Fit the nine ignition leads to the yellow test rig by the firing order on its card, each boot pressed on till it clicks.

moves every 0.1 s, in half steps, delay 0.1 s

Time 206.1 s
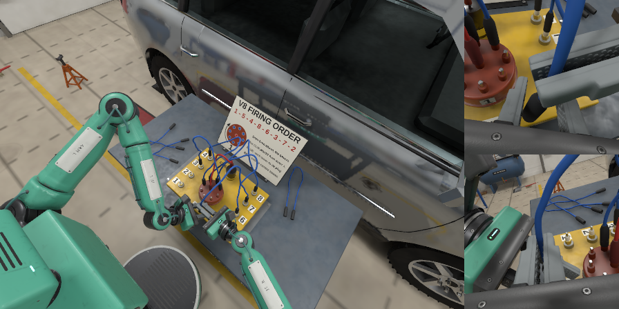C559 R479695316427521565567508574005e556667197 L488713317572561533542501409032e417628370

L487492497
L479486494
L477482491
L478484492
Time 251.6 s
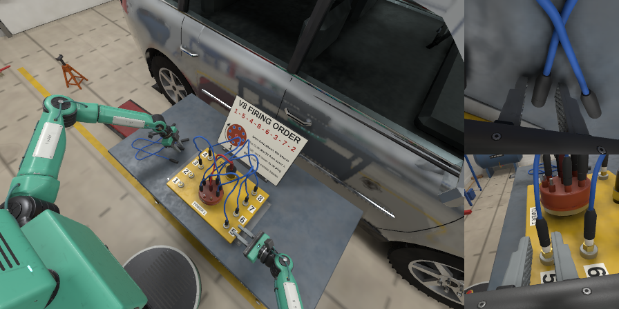C559 R516725301426523563565500576022e552671182 L440754417536593493518500598032e345656392

hold
hold
R497498497 L499502498
R493494485 L499492498
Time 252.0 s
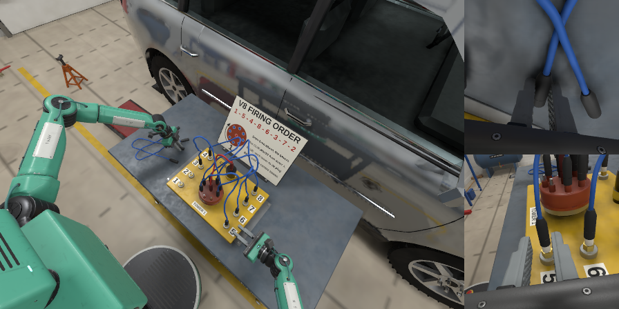C559 R516725301426523563565500576022e552671182 L440754417536593493518500598015e345656392

R484492472 L499478498501500502500
R469490469 L496450501504500507500
R455490470 L490426503507500515500
R446492482500502500500 L482408507510498525500e507452496
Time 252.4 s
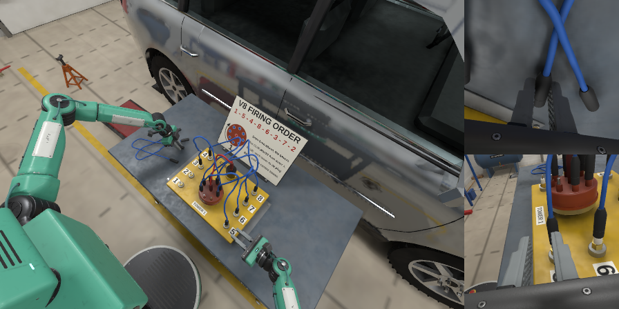C559 R513723297426523563565500576022e551670177 L440750417534594494518500598015e345653391

R444494492497504500524e499494496 L477398513514498533500e511446494
R443494500497506500500e503494503 L471392519518498534500e516446494
R445492506496508498500 L468390521518498534500e509452492
R445494512494508499500 L464388525518496532500e505454491
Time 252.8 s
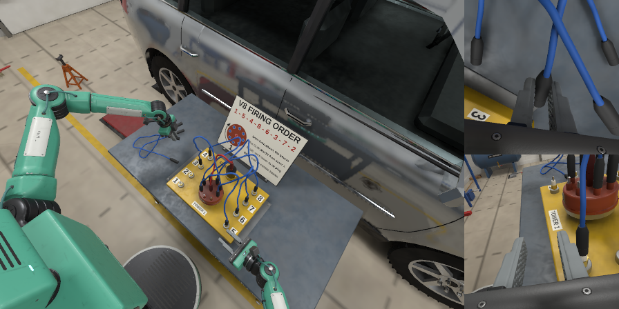C559 R501722295428524565567501574045e550669175 L436730420515599504517493598015e345642390

R446492516493508498500 L462390526519496529500
R447492521492508499500 L460390527519496526500
R447492523492510499500 L460390527519496523500
R448494525489508499500 L460388527518496522500e503462487
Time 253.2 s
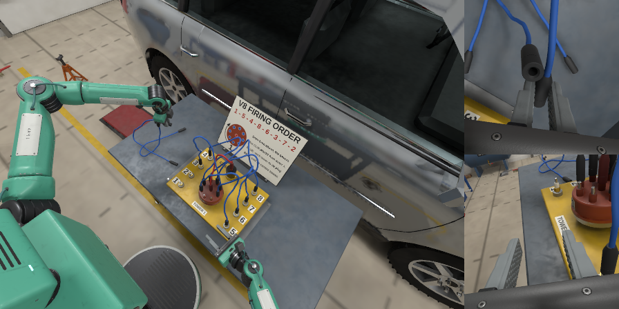C559 R490721299433529568572504569046e551668178 L428706426494598518517483597015e345632387

R450492528489508499500 L462388526518494522500e504468489
R452492530489508499500 L462390526519494523500e512466490
R451492532490508500500 L464390525519494526500e520456486
R453490531490508500500 L468386521520496527500
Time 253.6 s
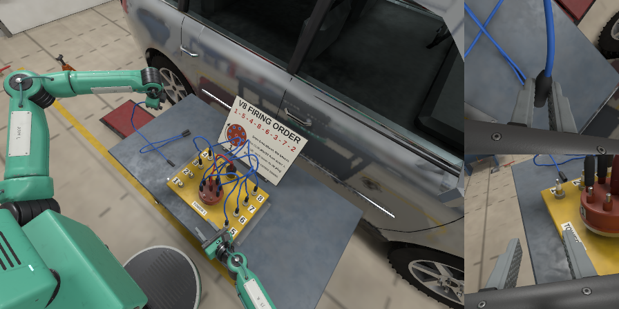C559 R480720305437535570576509564046e555665190 L420683432479593530516473595015e344624384

R454490533490508500500 L473386517521502529500
R454490533492506499500 L477386513520514530500
R456490534493506501500 L482386512520526530500e512450474
R456488534494508499500 L490386510519538526500e497452471
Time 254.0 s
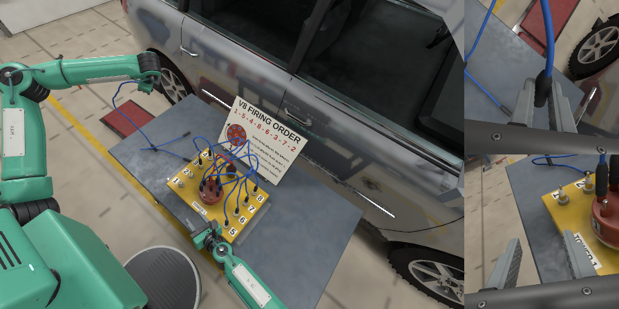C559 R470718312441540570579514559046e557658208 L415659437462581544525463590015e348614380

R456488534494508499500 L499386506517548520500e480460473
R457486536497506500500 L503388497511554514500e464472475
R458486537497506500500 L502392490508556509500e454482476
R458486537500508500500 L502406480506558508500e444492476
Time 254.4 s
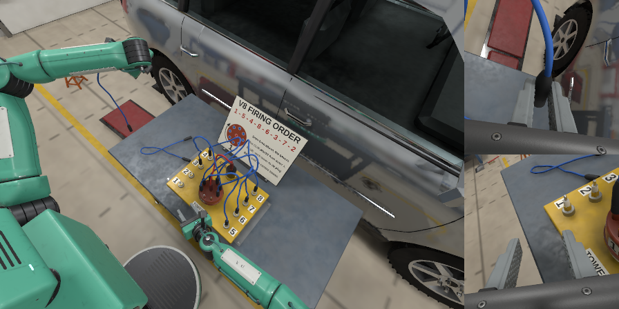C559 R463716319444543571582516555046e556653226 L414639438466571562554460574015e343605374

R458484537500508500500 L501422470508558506500e439502480
R460484536502508499500 L498446457511558507500e432520486
R461484537502508499500 L497470446511556507500e428546500
R461484537504508499500 L494490433512556505500e424560503
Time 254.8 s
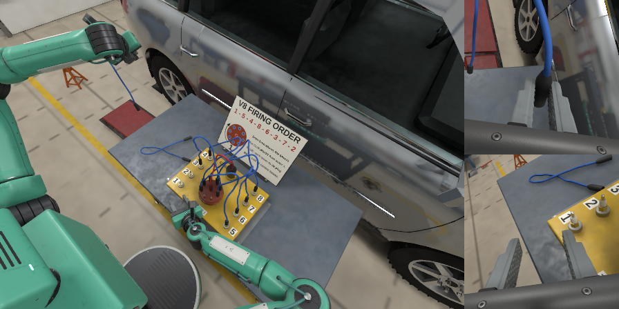C559 R453713328449543574585516550046e553651242 L415620433496565576584461538015e329606370

R462482539504508499500 L493500425514556504500
R462482539506508498500 L491504414514556501500
R462480536507508499500 L490506407514556501500
R462480536509508498500 L491508404513556500500e434586492
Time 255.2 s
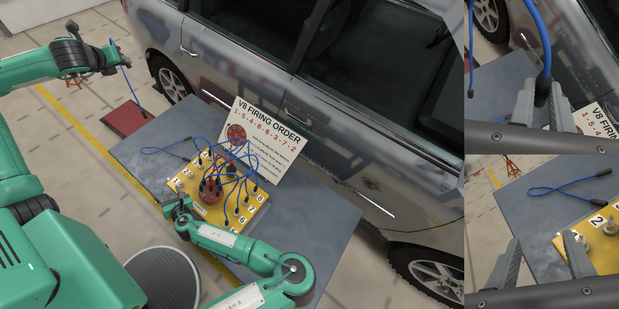C559 R446711336453542577588514546046e547650256 L413619420522558578592462503015e311619369

R462480536509508498500 L492506403514556499500
R462480536507508496500 L492508403515556496500
R462480536507510496500 L491506404513556494500
R462478536509510498500 L491504411512556493500
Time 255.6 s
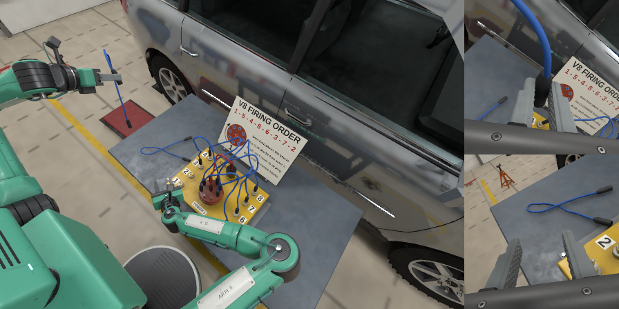C559 R437707346459538583591509541046e540650268 L411621398557548567582463457015e298637366

R464478535509508498500 L493504420511556491500
R466478534507508496500 L497504430510558490500
R466478534507510496500 L497502437508558491500
R463476533507510496500 L498500447505558491500
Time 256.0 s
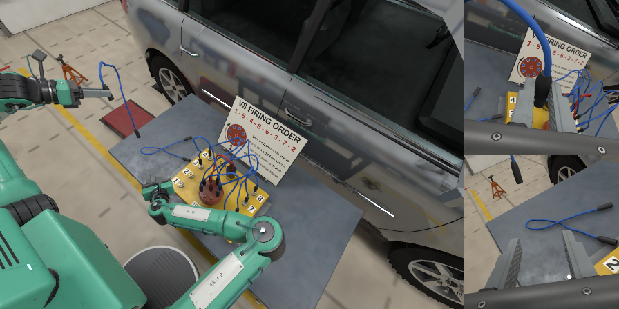C559 R429702354466535587594505535046e531650279 L409622381582539542555464425015e289654361

R463476531507510496500 L500498456504560489500
R469478525505510496500 L500496469502560490500
R477484519502510499500 L501498476502558493500
R489490509 L501498479502558493500
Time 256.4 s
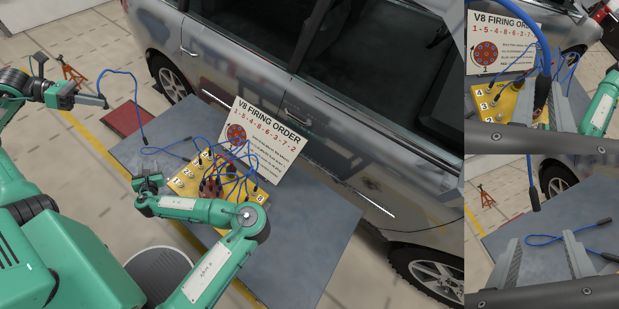C559 R422698360472531591596501529046e521648289 L408622373594533509521465409015e285662357

L500498482501558494500
R502496496502502499500 L499496483501554494500
L499496486500548497500
R499498496 L495496488502534499500
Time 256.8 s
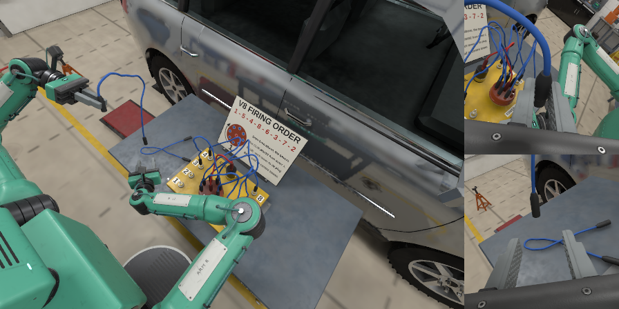C559 R420697363476531592597500525046e518648291 L408622369590528465476465409015e287659360

L498496491502522499500
L499498493
L501498494500504500500
hold
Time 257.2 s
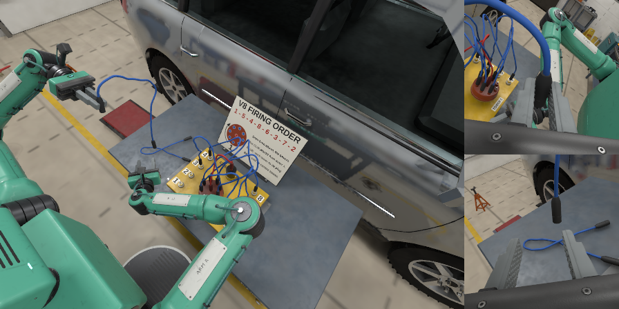C559 R420697363476531592597500525046e518648291 L407622368582527450460465415015e290655362

hold
hold
hold
R502498496 L501498494
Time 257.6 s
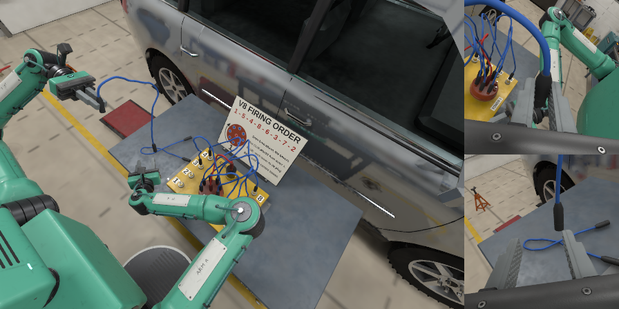C559 R420697363476531592597500525046e518648291 L407622368582527449459465416015e290654362

L502498493
L502498493
hold
hold
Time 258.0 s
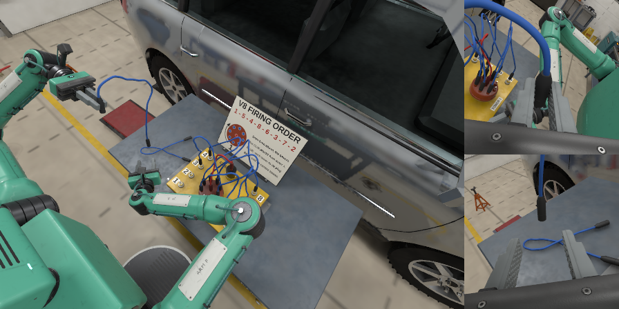C559 R420697363476531592597500525046e518648291 L408622368582527449459465416015e290654363

hold
hold
hold
hold
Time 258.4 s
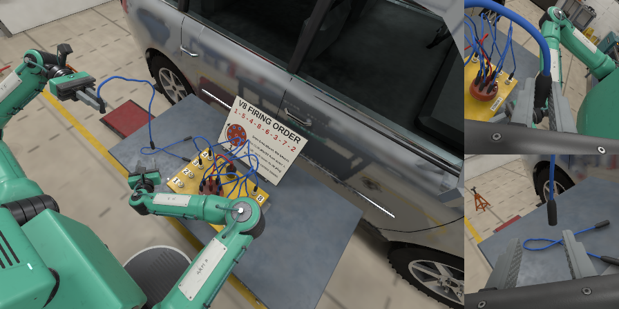C559 R420697363476531592597500525046e518648291 L408622368582527449459465416015e290654362

hold
hold
hold
hold
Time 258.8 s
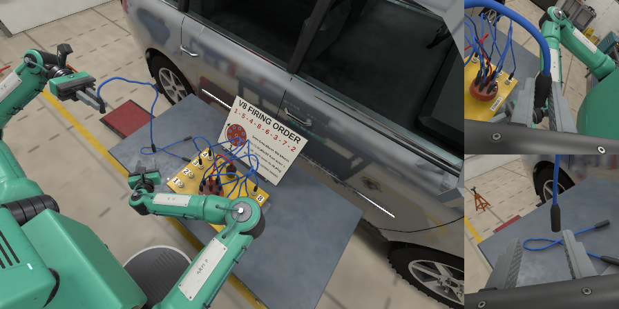C559 R420697363476531592597500525046e518648291 L408622368582527449459465416015e290654362

hold
hold
hold
hold
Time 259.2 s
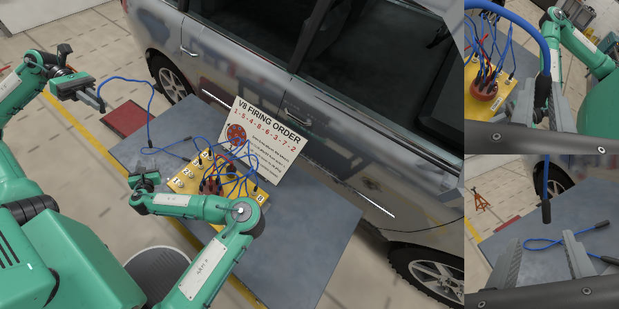C559 R420697363476531592597500525046e518648291 L408622368582527449459465416015e290654362

hold
hold
hold
hold
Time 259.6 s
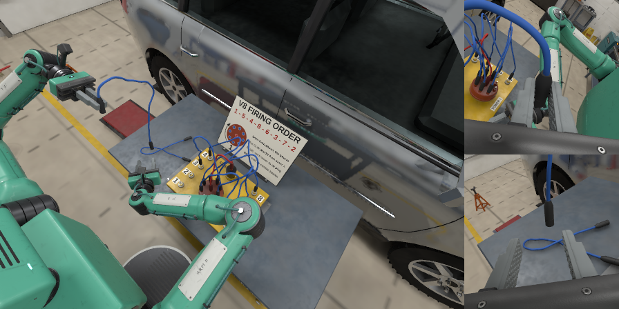C559 R420697363476531592597500525046e518648291 L408622368582527449459465416015e290654362

hold
hold
hold
hold
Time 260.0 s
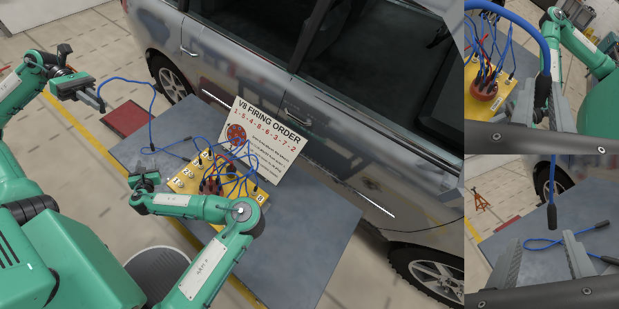C559 R420697363476531592597500525046e518648291 L408622368582527449459465416015e290654362

hold
hold
hold
hold
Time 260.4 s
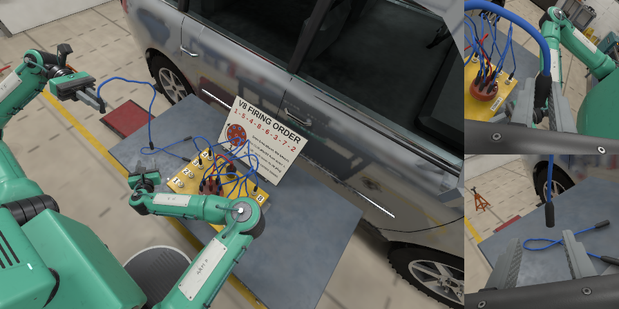C559 R420697363476531592597500525046e518648291 L408622368582527449459465416015e290654362

hold
hold
hold
hold
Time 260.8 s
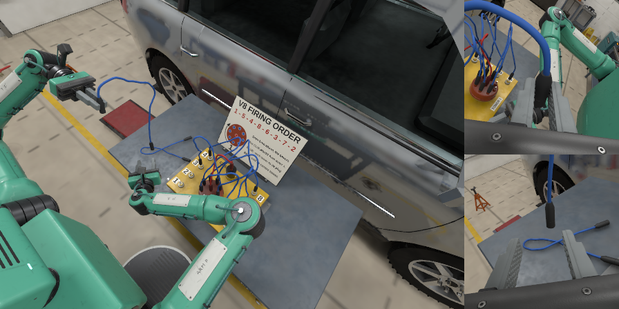C559 R420697363476531592597500525046e518648291 L408622368582527449459465416015e290654362

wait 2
R503500503494498499500
R503502513486496499500
R505504527478494495500
R505510540470492491500
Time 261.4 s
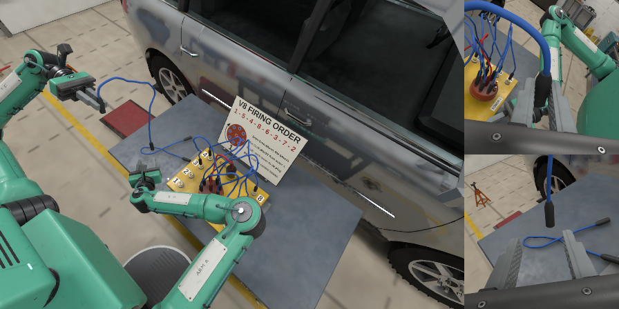C559 R421697364475536590596500526046e518645290 L408622368582527449459465416015e290654362

R502518553461490496500
R497524562454490501500
R491526564464492504500e431438520
R484526560477494503500e429466527
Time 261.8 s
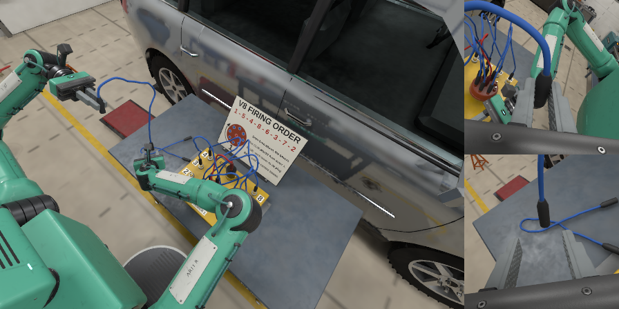C559 R421702376471559575595506532046e510629291 L408622368582527449459465416015e290654362

R481528547488496502500e443494529
R484522537e456508526
R488516526e468514521
R490512519e477516516
